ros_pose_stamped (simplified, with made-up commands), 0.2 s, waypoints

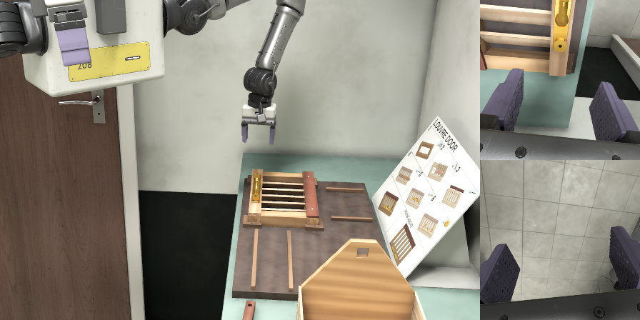R 503 -251 631, 13 6 -99, 93 -36 10, 94. L 89 461 200, 0 1 -100, -73 -69 0, 69. Base. Camera 1348 -591 840, -72 56 -40, 61 79 2
right_pose: {position: {x: 0.5026, y: -0.2505, z: 0.6306}, orientation: {x: 0.822, y: 0.565, z: 0.072, w: 0.012}}
right_gripper: {position: 0.0940}
left_pose: {position: {x: 0.0887, y: 0.4606, z: 0.1997}, orientation: {x: -0.919, y: 0.395, z: 0.001, w: 0.003}}
left_gripper: {position: 0.0695}
base: {forward: 0.0000, left: 0.0000, turn_left: 0.000}

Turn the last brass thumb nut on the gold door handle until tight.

right_pose: {position: {x: 0.5027, y: -0.2507, z: 0.6304}, orientation: {x: 0.822, y: 0.565, z: 0.072, w: 0.012}}
left_pose: {position: {x: 0.0892, y: 0.4611, z: 0.2057}, orientation: {x: -0.923, y: 0.386, z: 0.001, w: 0.003}}
left_gripper: {position: 0.0715}
base: {forward: 0.0000, left: -0.0001, turn_left: 0.000}
